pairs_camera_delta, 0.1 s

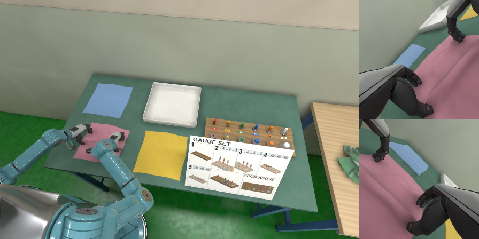R -338 139 1068, 2 50 86, 16 -85 49, 48, tips 15 13 124, 21 75 125, 4 78 125. L -529 102 1094, 3 51 86, -32 82 -47, 57, tips 15 -8 125, 21 -79 125, 4 -82 125. Base. Camera 1834, -2 -52 -86

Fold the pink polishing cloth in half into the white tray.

R: position x=+1 y=-2 z=+4 rotation rx=+0.4 ry=+0.2 rz=+0.0 grip=-20 thumb thumb_x=+1 thumb_y=+10 thumb_z=-1 index index_x=+0 index_y=-1 index_z=+0 middle middle_x=+0 middle_y=-2 middle_z=+0 | L: position x=+1 y=-2 z=+5 rotation rx=+0.3 ry=+0.1 rz=+0.0 grip=-18 thumb thumb_x=+0 thumb_y=-11 thumb_z=-1 index index_x=+0 index_y=+1 index_z=+0 middle middle_x=+0 middle_y=+2 middle_z=+0 | base forward=+0 left=+0 turn_left=+0.0
